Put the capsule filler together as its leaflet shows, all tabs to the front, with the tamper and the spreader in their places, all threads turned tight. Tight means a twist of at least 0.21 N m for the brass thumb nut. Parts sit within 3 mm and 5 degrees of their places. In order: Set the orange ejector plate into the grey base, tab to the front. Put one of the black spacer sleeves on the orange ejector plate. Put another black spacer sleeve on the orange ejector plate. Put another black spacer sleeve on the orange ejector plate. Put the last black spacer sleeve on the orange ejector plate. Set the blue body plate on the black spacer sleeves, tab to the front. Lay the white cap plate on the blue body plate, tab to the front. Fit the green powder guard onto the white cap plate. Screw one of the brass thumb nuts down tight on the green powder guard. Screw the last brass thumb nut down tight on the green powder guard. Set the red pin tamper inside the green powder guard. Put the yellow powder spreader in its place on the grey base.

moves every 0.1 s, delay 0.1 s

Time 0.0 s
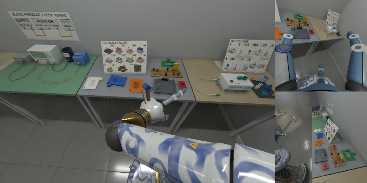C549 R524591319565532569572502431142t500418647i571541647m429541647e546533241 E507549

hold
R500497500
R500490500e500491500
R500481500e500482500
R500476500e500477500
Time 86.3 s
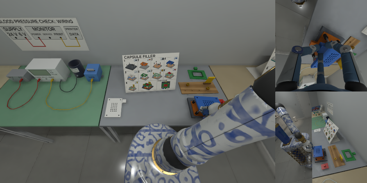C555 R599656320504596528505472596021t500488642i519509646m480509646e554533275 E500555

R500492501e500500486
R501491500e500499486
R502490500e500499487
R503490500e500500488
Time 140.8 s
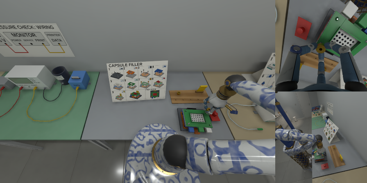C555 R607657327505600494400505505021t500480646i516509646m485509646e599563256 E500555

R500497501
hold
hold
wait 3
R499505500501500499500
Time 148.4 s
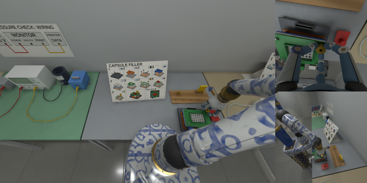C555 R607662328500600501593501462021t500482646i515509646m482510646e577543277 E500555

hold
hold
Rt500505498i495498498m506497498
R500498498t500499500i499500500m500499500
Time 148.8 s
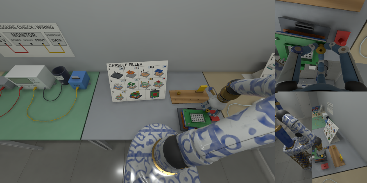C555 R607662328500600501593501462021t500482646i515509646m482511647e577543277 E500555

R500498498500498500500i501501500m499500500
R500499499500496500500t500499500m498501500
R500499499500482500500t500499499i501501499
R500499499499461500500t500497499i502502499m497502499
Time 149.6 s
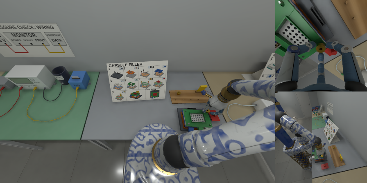C555 R608661328500600500592500540035t500474647i521513646m477513647e580545273 E500555

R500500500500438500500e517512484
R500500500499439500500i501500500
R500500500499438500500e517515484
R500500500500438500500
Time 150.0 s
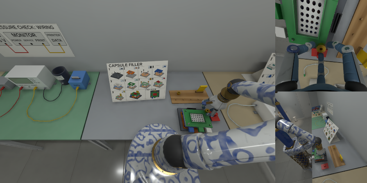C555 R608661328500600499526501597037t500473647i522514646m477513647e587549267 E500555

R500500500500438500500e517517484
R499500501500438500500
R500501501500438500500e517519486
R500501500500439500500
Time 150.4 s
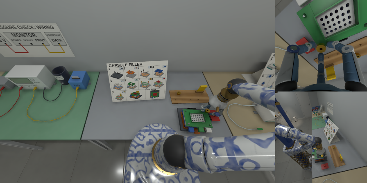C555 R608661328500600500441500581037t500473647i523513647m477513647e593556260 E500555

R499500500500438500500e515520487
R499500500500439499500
R500500500500438499500e513521488
R500500500500438500500
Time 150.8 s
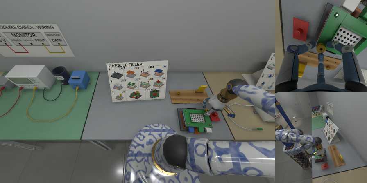C555 R608661328501600500400501506037t500473647i523513647m477513647e599564255 E500555

R500501500500439500500
R500502500500438500500e511521492
R499502500500438499500
R500501500500439499500e510521493
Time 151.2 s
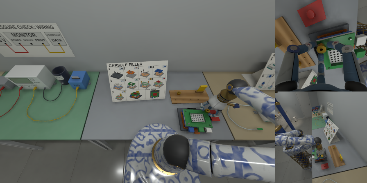C555 R608661328500600500433500426037t500473647i523513647m477513647e604573251 E500555

R500500500500454500500
R500500500500477500500
hold
hold
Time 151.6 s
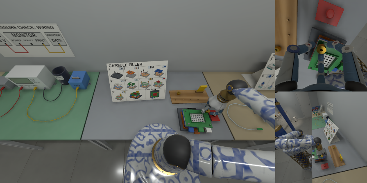C555 R608662328500600501480501402037t500473647i523513647m477513647e607579249 E500555

Rt500501500m501500500
R500500499499500500500t500505500i496497500m505498500
R500499498499500501500t500505500
Rt500505500i496497500m504497500
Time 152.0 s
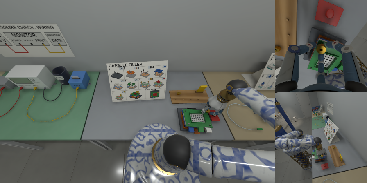C555 R608662327500600500480500402032t500476647i521512647m480512647e607579249 E500555

R500500499500504500500t500505500i495497500m504497500
R500500500500523500500t500501500m504497500
R500500500500543500500i495498500m502499500e495488503
R500500499500553500500t500504498i497499498m503498498
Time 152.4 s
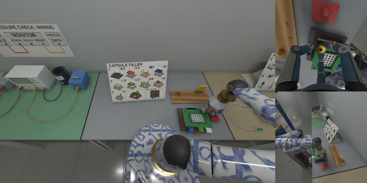C555 R608662327500600500459500409024t500479647i517509647m483510647e607577249 E500555

R500500500500556500500t500508497i492497496m508495496
R500499500500556500500t500511495i488494493m512492493e491483507
R500499500500554500500t500511496i487494494m513491493
R500499500500542500500t500510496
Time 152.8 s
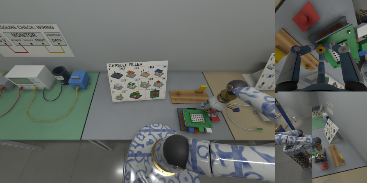C555 R608662327500600500406500465022t500481646i516508646m484511647e603570251 E500555

R500499500500528500500
R501499500500520500500
R501499500500518500500
R500500500500498500500
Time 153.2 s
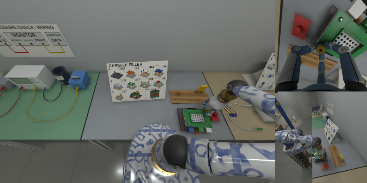C555 R608662327500600500400500505021t500482646i516508646m484511647e600566253 E500555

hold
hold
hold
hold
R500499500t500507497i490495495m510493495
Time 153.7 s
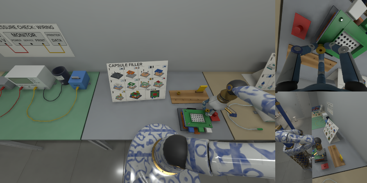C555 R607662327500600500400500500021t500481646i515509646m483511647e600565254 E500555

Rt500503499i496498498m504497498
R500499500500498500500t500499500i501500500m499500500
R500499500500493500500t500499500i501501500m499500500
R500498500500476500500t500498500i502501500m499501500e505509495
R500498500500459500500t500498500i502501500m499501500
R500500500500449500500t500495500i505503500m496503500
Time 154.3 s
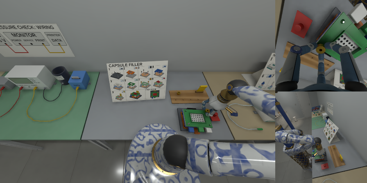C555 R607661327500600500401500485026t500479647i517510647m481511647e601567253 E500555

R500502500500445500500t500494499i505503500m496502499e511520493
R500502500500443500500t500496500
R500501500500447500500t500499500e509519494
R499500500500466499500
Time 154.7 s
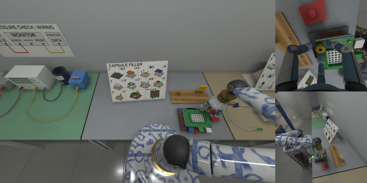C555 R607662327500600500439500421036t500473646i522513647m478514646e605575250 E500555

R499500500500487500500
R500500500
R500500500500500500500
R500500500t500503500i498499500m501499500
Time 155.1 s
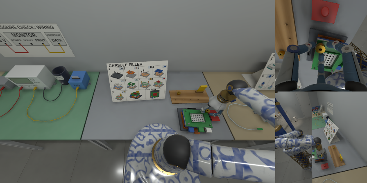C555 R607662327500600500466500406037t500473647i523513647m477514646e607577249 E500555

Rt500505500i496497500m503498500
Rt500505500i496497500
Rt500505500i495497500m503498500
Rt500501500i495498500m503498500
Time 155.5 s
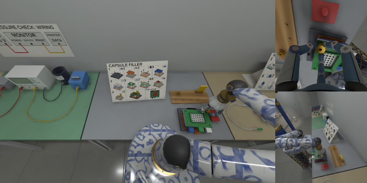C555 R607662327500600500466500406030t500478647i520511647m479512646e606577249 E500555

Rt500499500i495498500m503498501
Ri498499500m504498501
Ri500500499m504497500
Rm505497499
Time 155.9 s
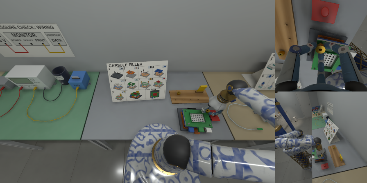C555 R607662327500600500466500406025t500477647i516509647m482510647e606577249 E500555

Rt500504499i494497498m504497498
Rt500507497i490495496m508495495
Rt500508497i490494496m509495495
R500500500500504500500
R500499500500522500500i490494495m509494495
R500499500500542500500t500507497e495488504
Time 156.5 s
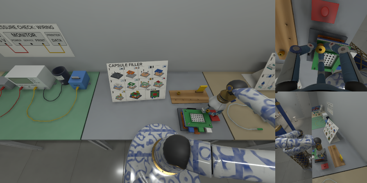C555 R607662327500600500464500407022t500479646i515509647m484510647e606577249 E500555

R500499501500552500500
R501499500500554500500t500509497i489494495m511493495
R501499500500555500500i488493494m512492494e490482507
R501499500500555500500t500509496i488492493m513492493
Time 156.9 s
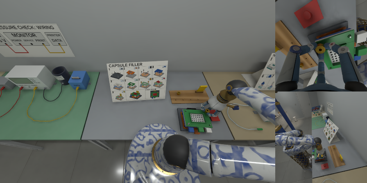C555 R607662327500600500414500449022t500479646i514509646m484510647e604571251 E500555

R501499500500555500500t500509496
R501499499500555500500e489482508
R501499499500555500500
R501499499500554500500
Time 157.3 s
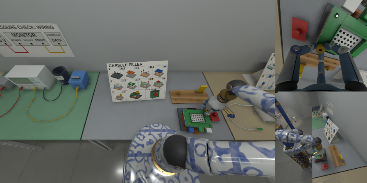C555 R607662327500600500403500525021t500480646i514509646m484510647e599563255 E500555

R501499499500555500500e486482511
R501498498500555500500
R501498498500555500500
R501499498500554500500e486485512
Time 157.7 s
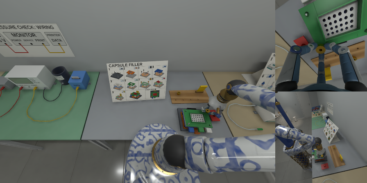C555 R607662327500600500450500586021t500480646i514510646m484511647e594556260 E500555

R501498498500555500500
R501498498500555500500
R500498498500554500500e485488513
R500498498500555500500
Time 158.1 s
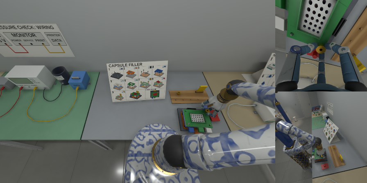C555 R607662327500600500525500597022t500480646i515510647m485511647e587550266 E500555

R500498498500555501500
R499498498500554500500t500507497i486491492m511490493e487490513
R499498498500555500500
R499498498500555500500
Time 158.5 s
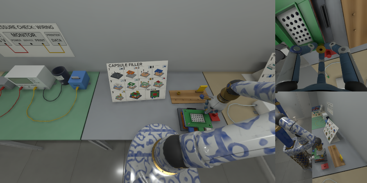C555 R608662327500600500586500551022t500480646i515509647m485511647e582546271 E500555

R499498498500554500500
R499498499500555500500e488494511
R499498499500555500500
R499498499500555500500
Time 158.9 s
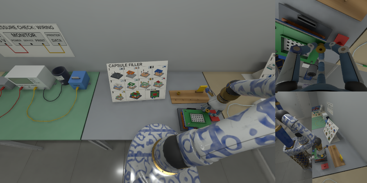C555 R608662327500600500597500475022t500480646i515509646m485510646e577543277 E500555

R499498499500554500500
R499498500500555500500e490496509
R499498500501554500500t500509496i485493492m511492494
R499498500501554500500
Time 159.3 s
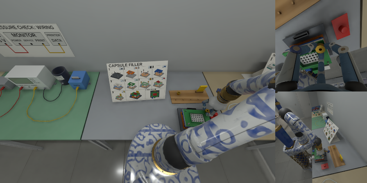C555 R608662327500600500550500414022t500479646i515509646m485509646e573542282 E500555

R500498500500555500500
R500498500500552500500e492498508
R500497500500533500500
R500498500500513500500i487491493
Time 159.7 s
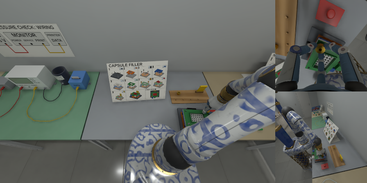C555 R607662327500600500477500403021t500479646i514510646m484509647e569541286 E500555

hold
hold
R500497500t500507497i490494495m509494495
Rt500502499i497498498m503498498
R500497500500498500500t500499500i501500500m499500500
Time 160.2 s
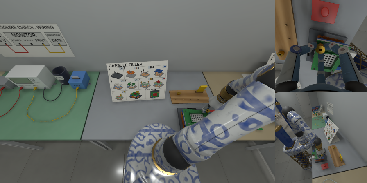C555 R607662327500600500466500406022t500479646i514509646m484509647e569541286 E500555

R500497500500493500500t500499500i501501500m499501500
R500497500500476500500t500498500i501501500m499501500
R500498500500458500500t500498500i502501500m498501500
R500499500500447500500t500495500i506503500m495503500e508502490
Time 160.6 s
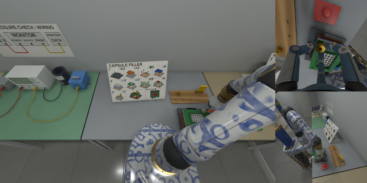C555 R607661327500600500480500402026t500477647i515511647m482510647e569541285 E500555

R500500500500443500500t500497500i508502499
R500500500500442500500i506502500
R500500500500441500500e511504488
R500500500500441500500i501500500
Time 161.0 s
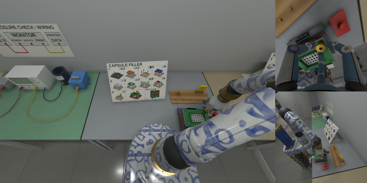C555 R607661327500600500555500417036t500473647i522513646m478513647e572541281 E500555

R500500500500442500500e512505487
R500500500500442500500
R500500500500442500500e513506486
R500500500500441500500
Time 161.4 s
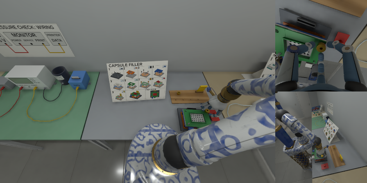C555 R607661327500600500599500486037t500473647i523513646m477513647e577543276 E500555

R500500500500442500500e514508485
R500500500500442500500
R500500500500442499500e515510485
R500500500500442499500
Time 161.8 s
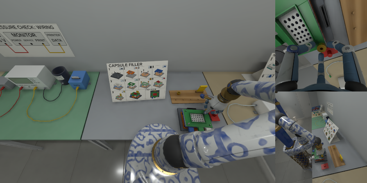C555 R607661327500600500577500564037t500473647i523513646m477513647e582546270 E500555

R500500500499442500500
R500500500499442500500e517515484
R500500500500442500500
R500500500500442500500
